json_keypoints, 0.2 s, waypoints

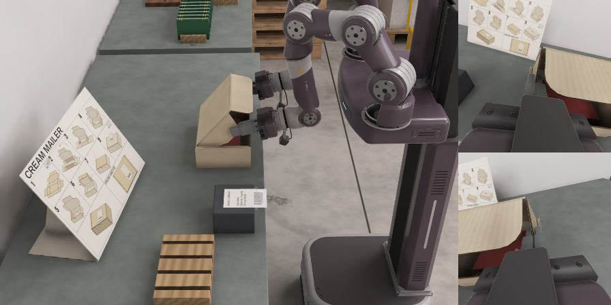R 469 -144 126, 97 1 -25, 1 -100 -1, 6. L 469 84 130, 97 0 -24, 1 -100 1, 3. Base. Camera 439 1548 1103, 3 -81 -58, -100 -1 -3
{"right": {"points": [353.1, -145.0, 156.8, 469.1, -130.7, 126.5, 469.3, -157.1, 126.4]}, "left": {"points": [352.9, 83.5, 159.0, 469.6, 72.6, 130.4, 469.4, 95.6, 130.2]}, "base": [0.0, 0.0, 0.000]}

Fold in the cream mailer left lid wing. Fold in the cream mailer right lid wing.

{"right": {"points": [345.1, -145.2, 125.2, 463.0, -133.9, 103.4, 463.2, -154.1, 103.3]}, "left": {"points": [346.2, 83.2, 128.7, 464.2, 74.0, 106.5, 464.0, 94.4, 106.5]}, "base": [0.1, -0.1, 0.000]}
